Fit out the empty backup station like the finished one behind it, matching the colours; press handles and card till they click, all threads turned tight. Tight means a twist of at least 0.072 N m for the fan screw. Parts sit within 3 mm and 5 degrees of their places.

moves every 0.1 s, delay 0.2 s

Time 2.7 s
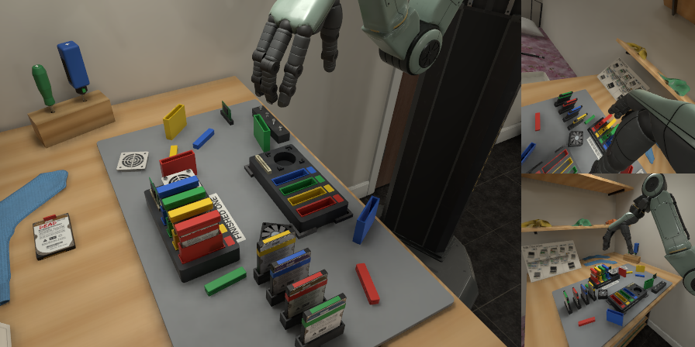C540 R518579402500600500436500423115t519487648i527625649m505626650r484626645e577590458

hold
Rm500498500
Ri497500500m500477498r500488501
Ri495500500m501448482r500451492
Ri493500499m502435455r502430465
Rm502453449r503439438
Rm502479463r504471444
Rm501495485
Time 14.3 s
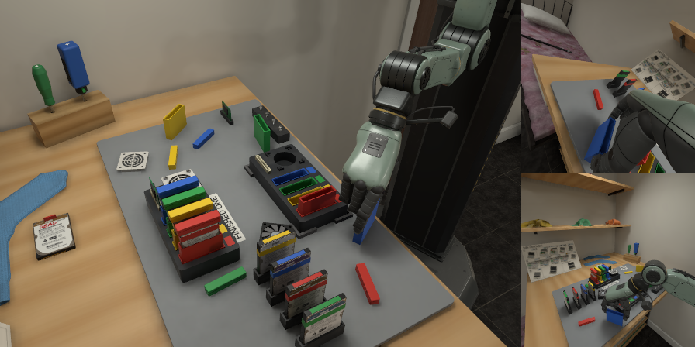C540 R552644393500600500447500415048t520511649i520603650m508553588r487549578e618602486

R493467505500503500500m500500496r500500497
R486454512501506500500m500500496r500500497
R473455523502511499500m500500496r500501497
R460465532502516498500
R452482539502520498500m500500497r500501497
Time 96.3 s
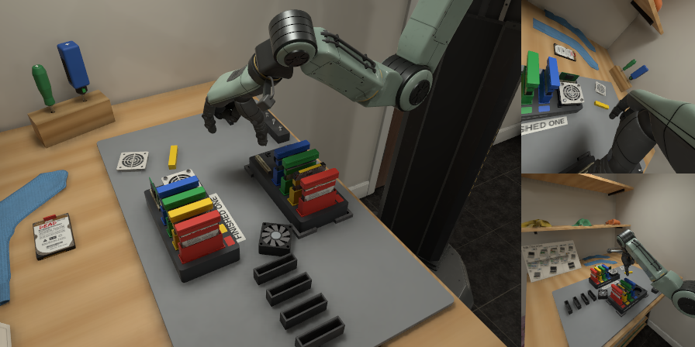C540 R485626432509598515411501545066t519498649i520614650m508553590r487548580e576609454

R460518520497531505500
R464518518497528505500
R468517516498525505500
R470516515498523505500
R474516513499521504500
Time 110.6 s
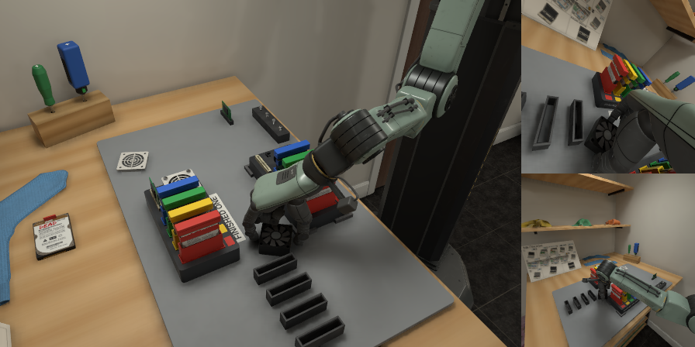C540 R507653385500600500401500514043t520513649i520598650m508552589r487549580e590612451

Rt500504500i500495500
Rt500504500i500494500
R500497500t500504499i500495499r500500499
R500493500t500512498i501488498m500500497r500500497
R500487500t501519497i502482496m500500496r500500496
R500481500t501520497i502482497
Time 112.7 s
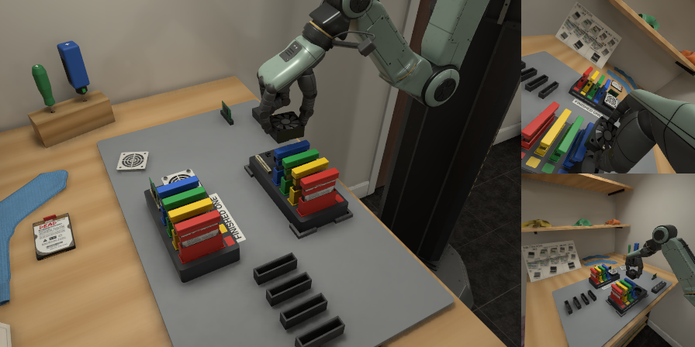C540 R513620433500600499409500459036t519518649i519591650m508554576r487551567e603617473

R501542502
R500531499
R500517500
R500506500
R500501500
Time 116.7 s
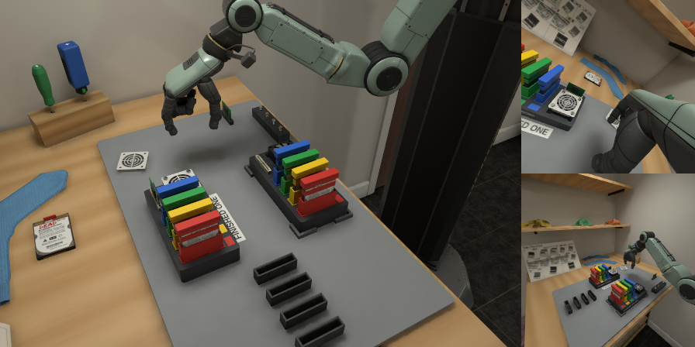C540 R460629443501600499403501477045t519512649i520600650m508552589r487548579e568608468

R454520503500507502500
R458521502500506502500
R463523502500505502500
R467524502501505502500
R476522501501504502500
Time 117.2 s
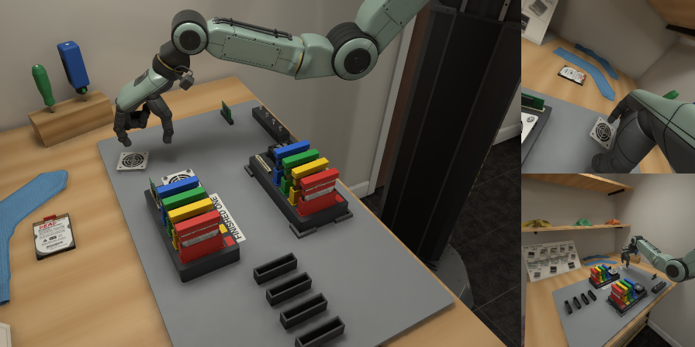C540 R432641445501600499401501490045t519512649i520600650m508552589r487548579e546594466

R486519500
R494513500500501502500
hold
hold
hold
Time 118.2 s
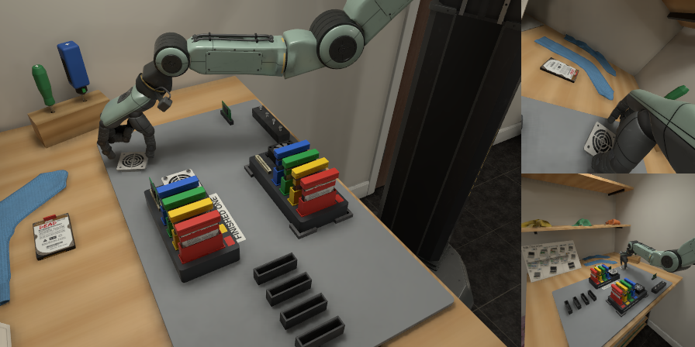C540 R424650445499600500400499494044t519512649i520600650m508552589r487548579e540589465

R500508500t500505500i500495500
Rt500502500i500498500
Rt501508499i501492499m500500498r500501498
Rt501506499i501494499m500500497r500501497
Rt500506500i500494500m500500496r500500497
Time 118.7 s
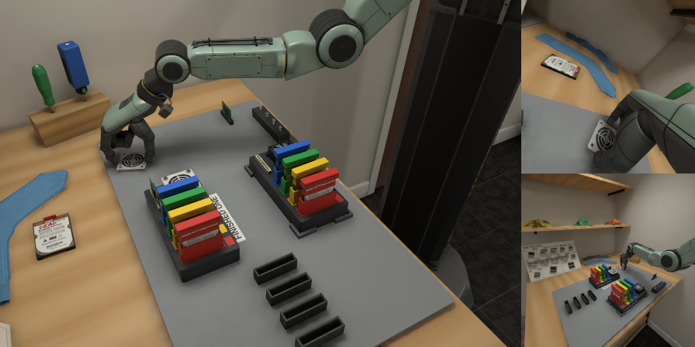C540 R424653445499600500400499494036t519518649i520594650m508552589r487548579e540589465

R500501500t500506500i500495500m500500497r500500497
Rt500506500i500494500m500500496r500500497
Rt501506499i501494499m500500496r500500497
Rt501506499i501493499m500500496r500500497
Rt501507499i501492499m500500496r500501497
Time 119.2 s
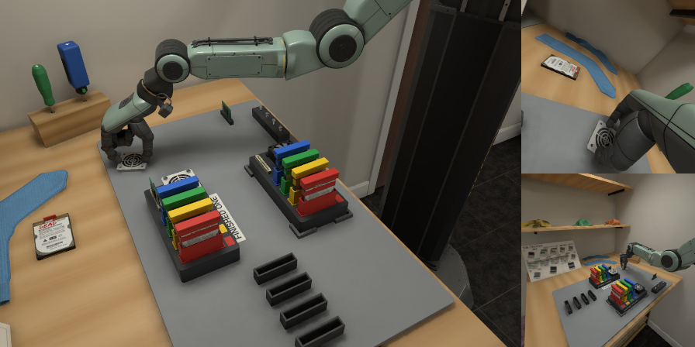C540 R424652445499600500400499494026t519525648i520588650m508552583r487549574e540589465

Ri501493499m500500496r500501497
Rr500501497
R501501500t500506499m500501498r500501497
R502498500m500501498
R505493499500499500500m500501498r500501498
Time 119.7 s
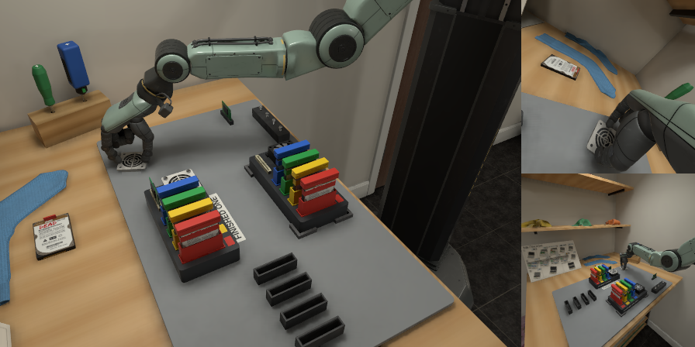C540 R424652445499600500400499494026t520525648i520587650m508552578r487550570e540589465

R516488498500498500500m500501499
R526485498500496500500
R534485498499495500500
R539485497499495499500
R543487497499495499500
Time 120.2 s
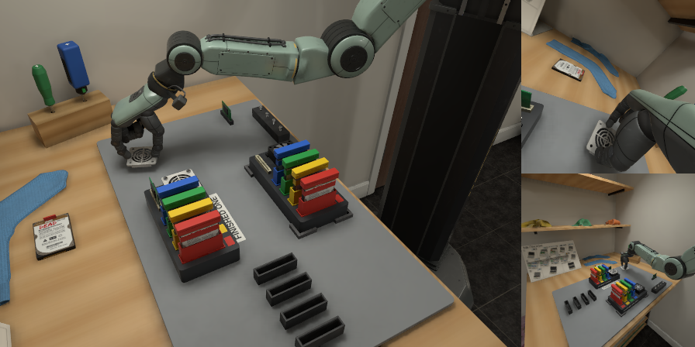C540 R433647444498600500401498489027t520525648i520587650m508554576r487551567e546595465

R548487497500494499500
R553487496500493499500
R557486496499492499500
R559487496499492499500
R560488496499492498500
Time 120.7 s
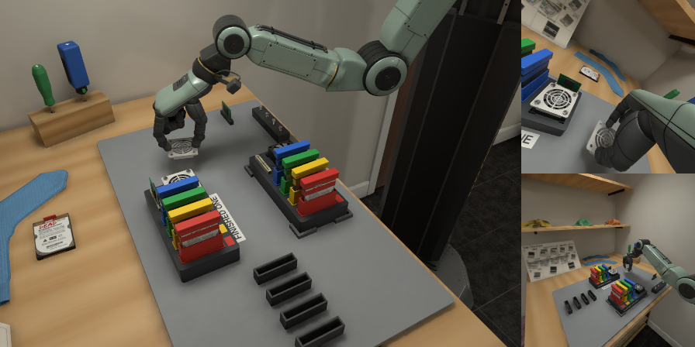C540 R462639442498600498403497477027t520525648i520587650m508554576r487551567e572610469

R560489495499492498500
R560490495499492498500
R560492495499491498500
R558494496500492498500
R554497496500493498500
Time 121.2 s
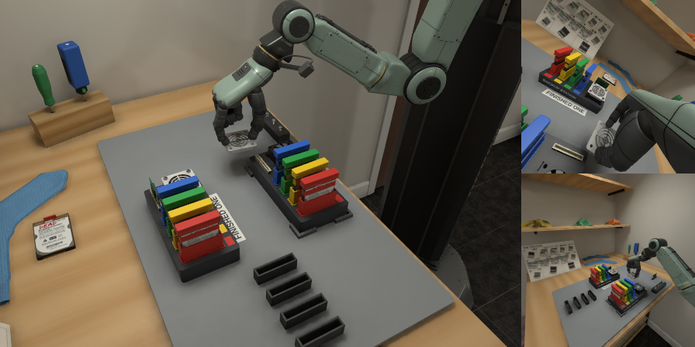C540 R492633440499600497407498464027t520525648i520587650m508554576r487551567e591615472

R543501496499494498500
R528505497499496499500
R514505499500498499500
R505503500500499499500
hold
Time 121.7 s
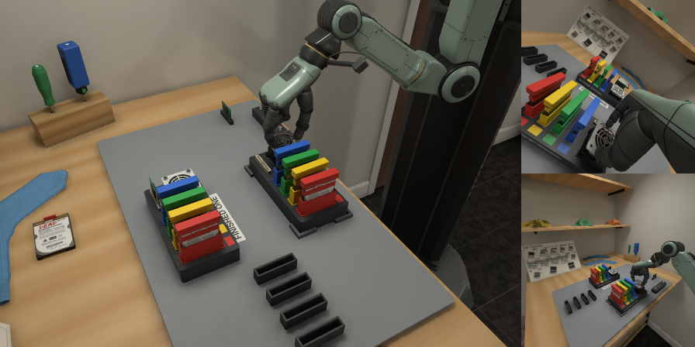C540 R514633438500600496411498455027t520525648i520587650m508554576r487551567e612617476

hold
R499501500
R499505500
R500510499500500499500
R500511499
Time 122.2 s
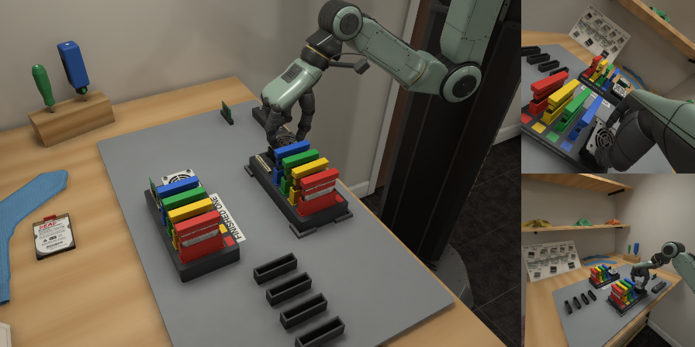C540 R515634438501600496411499454027t520525648i520587650m508554576r487551567e613617476

R500508500
R500505500
hold
hold
R500501500i500494499
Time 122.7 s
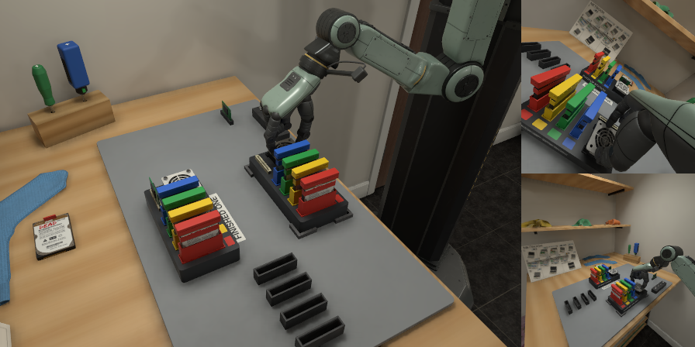C540 R515638438502600496411500454027t519524648i520587650m508554576r487551567e615617476

Rt500503499i500497499m500499503r500499503
Rt500497500i499504500m500499507r500497507
Rt500493500i499508500m500499512r500499509
R500501500t500492501i499509501m500499510r500500508
Rt500492500m500500507r500500506
Rt500494500i500502500
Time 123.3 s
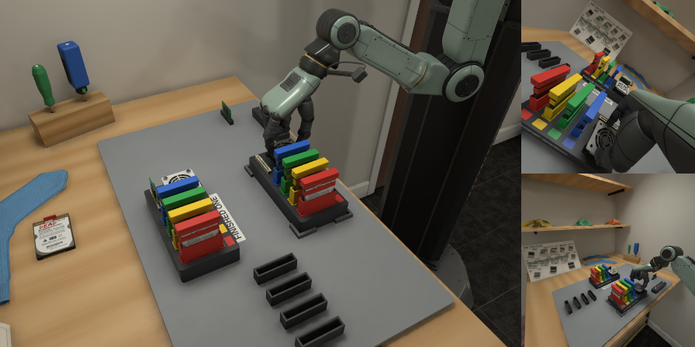C540 R515638438502600496411500454032t519521648i519592650m508553585r487549575e615617476

R500499500t500496500r500499502
R500496500t500500501
R500490498t500502500
R501480491501500501500
R502471483502500501500
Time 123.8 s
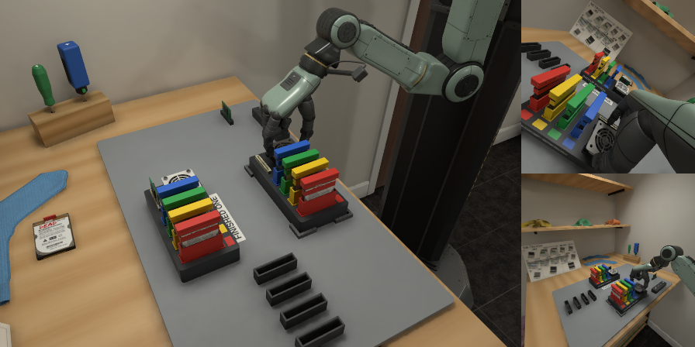C540 R515637438502600496411500454041t519514649i519596650m508553590r487548580e615617476

R502467477503500501500
R502468475503500501500
R502479479
R501490486501500500500
R501497493
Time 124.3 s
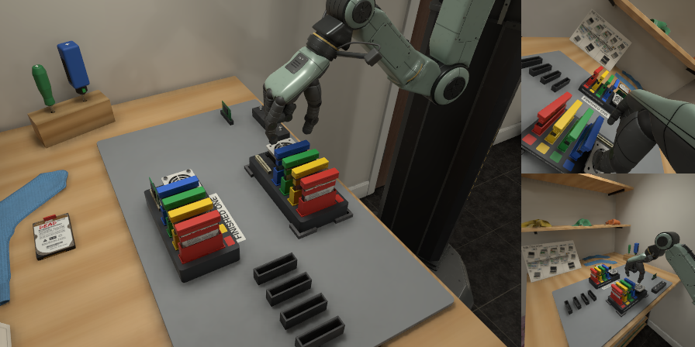C540 R516622427499600500411499454039t519516648i519596650m508553590r487548580e605617473

hold
hold
hold
Rt505503501i500504500m500500501
Rt535521499i502523498m499499518r500499508
Rt560547484i505551486m497535554r498510540
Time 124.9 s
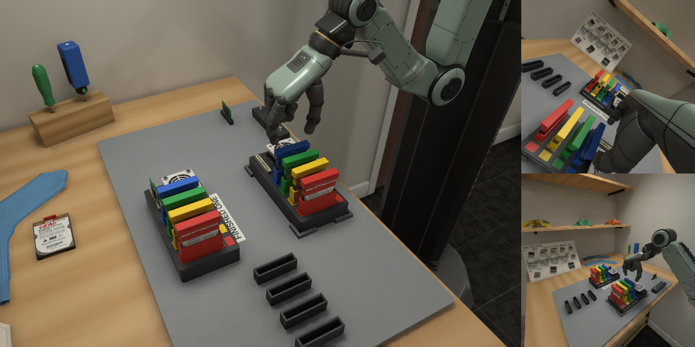C540 R516620425499600501411500454039t519516648i519596650m508553590r487548580e602617472

Rt559571463i511562474m497598552r494560563
Rt525581447i511550470m499622516r491612537
Rt490566453i510527479m501592483r493613495
Rt482537473m501538478r497570472
Rt490511492i501498502m500507494
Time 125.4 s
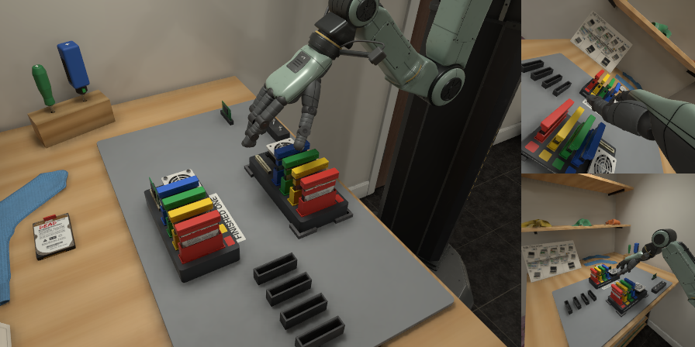C540 R516621425499600501411500454044t589599606i530665623m505658643r479630644e602617472

Rt497492508i493472523m499477514r500495504
Rt492474516i489434535m499420518r503441526
Rt479459515i491403526m501385481r507391503
Rt465448502i496420510m503406450r508392457
Rt465456492m502456448r506436442
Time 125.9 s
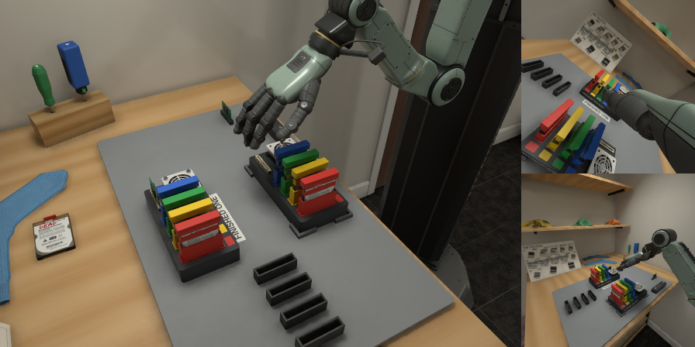C540 R516621425499600501411500454000t567606603i524627648m505623650r479636640e602617472

Rt476471491i501485497
Ri500497499m501497492
Ri500499500m500500494r500500493
R500504500t498498499i501495499m500500496
R500510500
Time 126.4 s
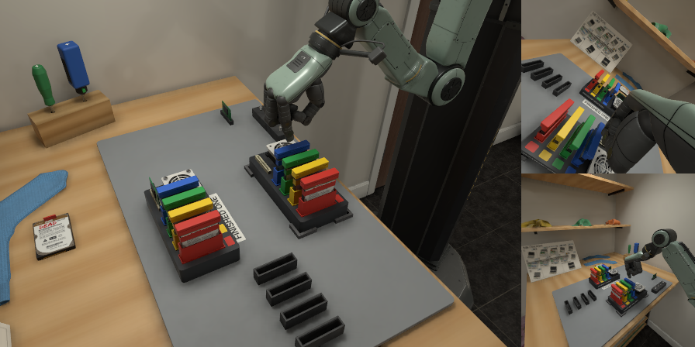C540 R516621425499600501411500454000t529554597i522563650m508552593r487548585e602617472

R500514500
R500514501i500498499r500500499
R501515501
R502519501i500499500
R502521501
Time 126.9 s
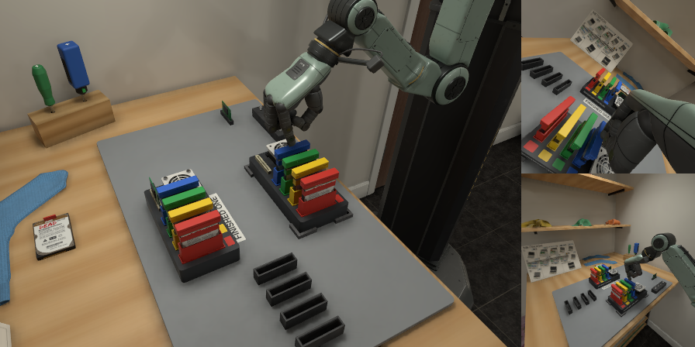C540 R515624424498600500411498454000t527553597i524556648m508552590r487548580e604617473

Ri500500501
R504520502i499503501
Ri499506502
Ri499504501
Ri499504501
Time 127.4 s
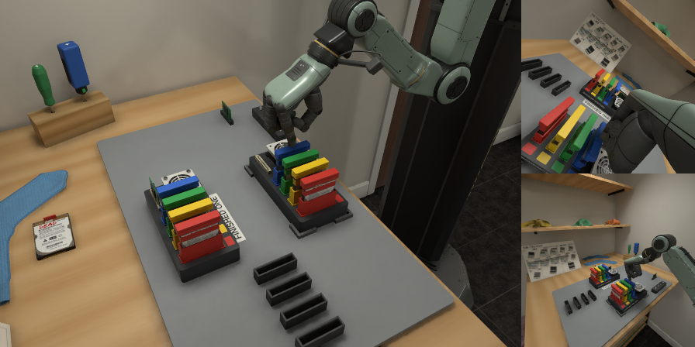C540 R515625424497600499411497454000t527552597i524554648m508552590r487548580e605617473

Ri499505502
R502517501
R502513501
R502504501i499506502
R502492500i499507502
R504486492
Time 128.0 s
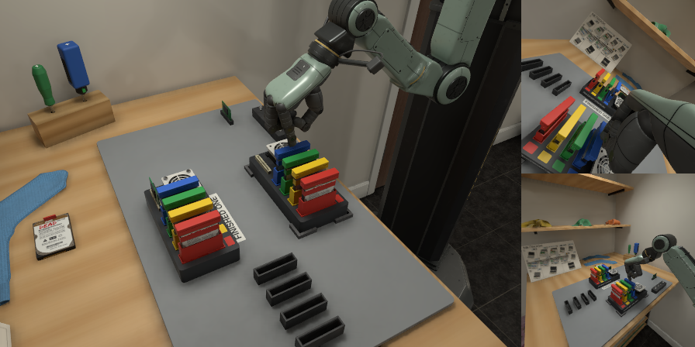C540 R515625424497600499411497454000t527552597i524555648m508552590r487548580e605617473

R510487481501501500500i500501500
R512498479i500499500
R507509487
R502515495
R500516499
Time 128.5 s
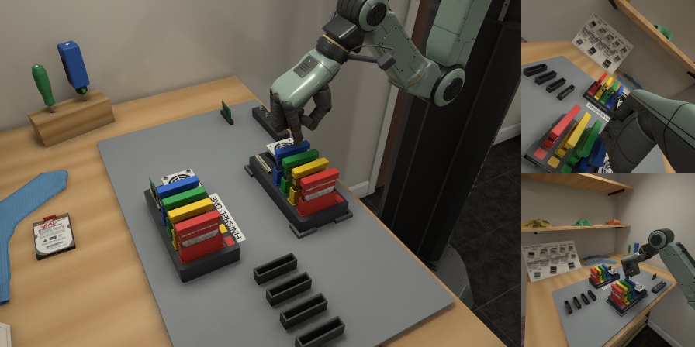C540 R519621418499600501411499455000t527553597i523557649m508552590r487548580e602617471

R500515500
R502519501i500501500
R502521501501500498500
Ri500502501
hold
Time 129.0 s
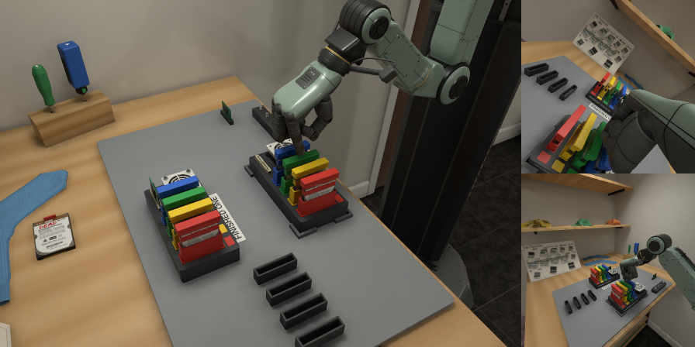C540 R519625417497600500411497455000t527553597i524554648m508552590r487548580e605617473

hold
R504519502i499507503
Ri498508503
Ri498508503
R502517501i498509503
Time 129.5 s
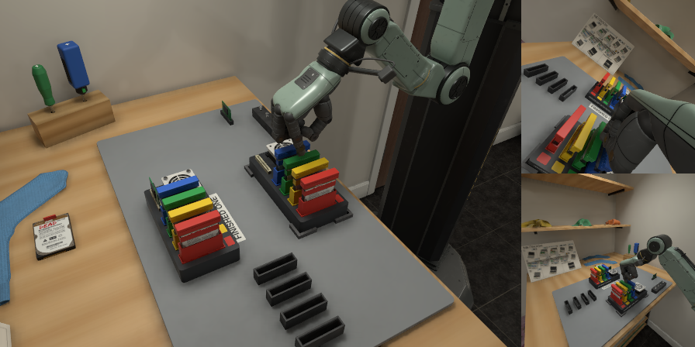C540 R519625417498600499411497455000t527552597i524553647m508552590r487548580e605617473

R502513501i498510503
R502504501i498511503
R502492500i498511503
R504486492
R510487481501499500500i499503501
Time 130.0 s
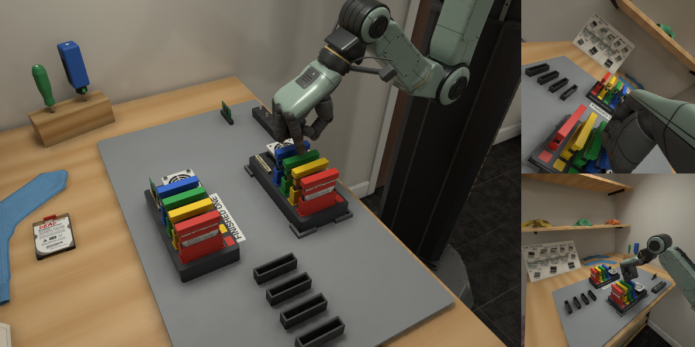C540 R520624417499600500411499455000t527552597i523556649m508552590r487548580e604617472

R512497480i500498500
R508508487500499500500i500497499
R503515495
R500517500i500499500
R499516501
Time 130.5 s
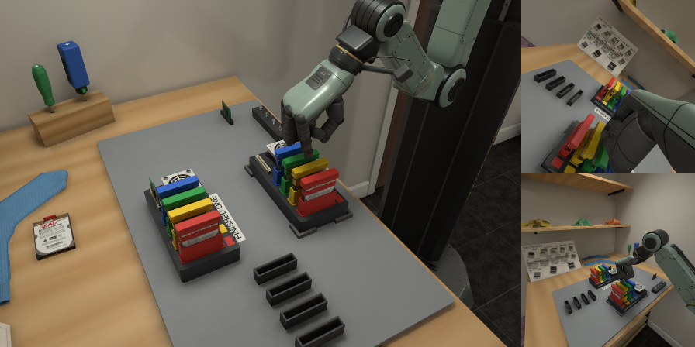C540 R524622410499600501411500454000t527553597i523559649m508552590r487548580e602617470

R501519501i500501500
R502520501i499503501
R502520501i499503501
hold
Ri499505502
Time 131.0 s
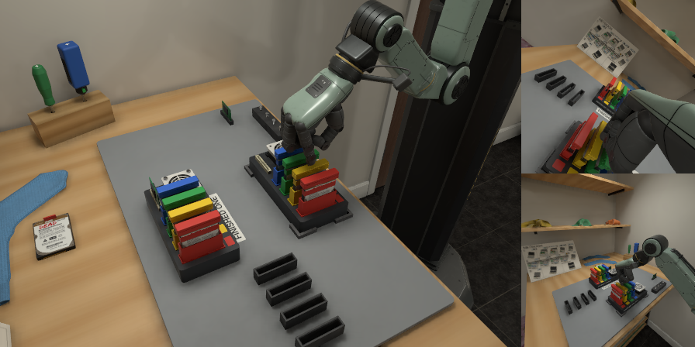C540 R523625409497600499411497454000t527552597i524554648m508552590r487548580e605617472

Ri499507503
Ri499508503
Ri498509503
R503517502i499507502
R503513502i498508503
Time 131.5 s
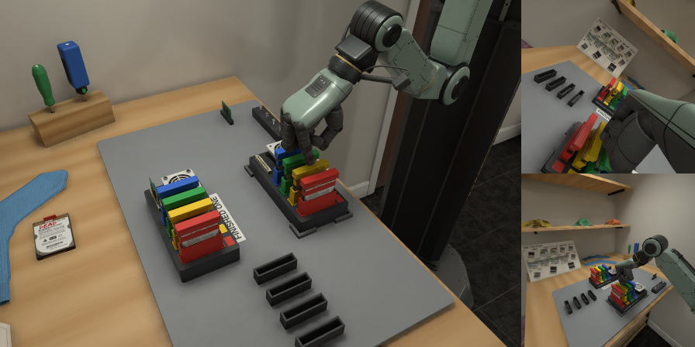C540 R523625409497600499411497454000t527552597i524553647m508552590r487548580e605617472

R502504501i499508503
R502492500
R504486493i499506502
R510487481i500501500
R511498478i500498499
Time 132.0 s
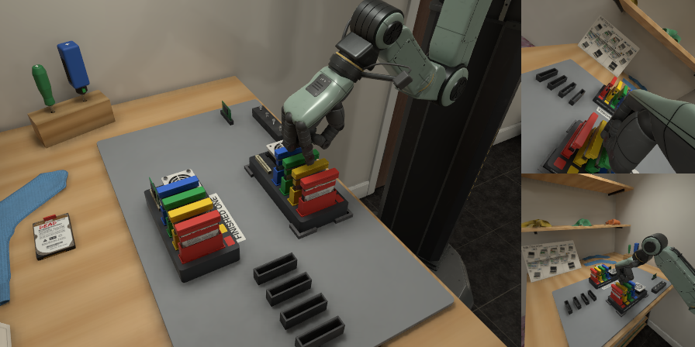C540 R524622409499600501411499454000t527553597i523560650m508552590r487548580e602617469

R507509486i500496499
R502515495i500497499
R501516500
R500515501
R501519501501500499500i500501501
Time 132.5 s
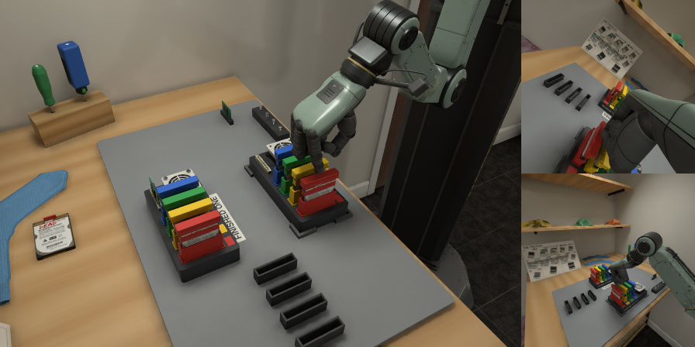C540 R528624402499600501411500454000t527553597i523558649m508552590r487548580e602616468

R502520501
R503520502
hold
hold
R502511501
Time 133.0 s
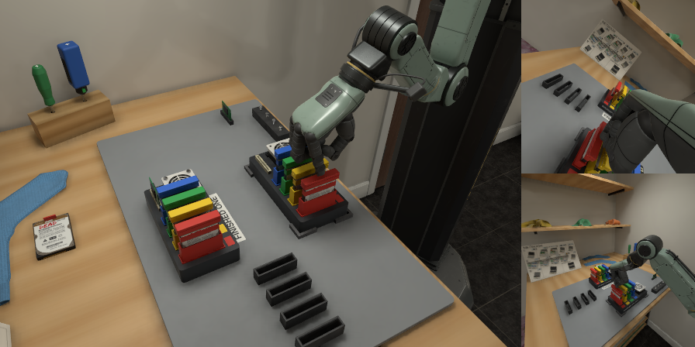C540 R527625402498600499411497454000t527552597i524554648m508552590r487548580e603616469

R502502501
R501492500i499505501
R501484501
R501486501i499502501
hold
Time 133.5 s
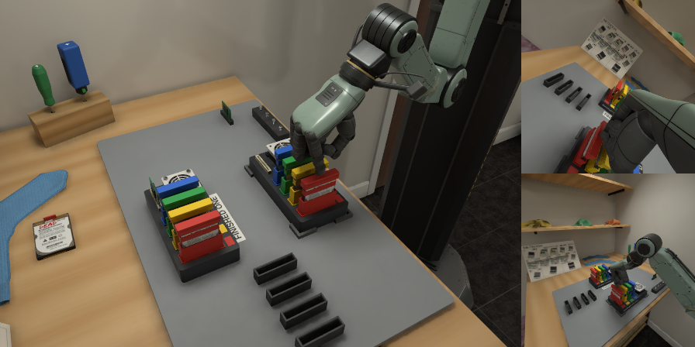C540 R527623402499600501411500454000t527552597i523557649m508552590r487548580e602617468

R500499500i500501500
hold
hold
Rt500501509i499510503
Rt498491534i497532505
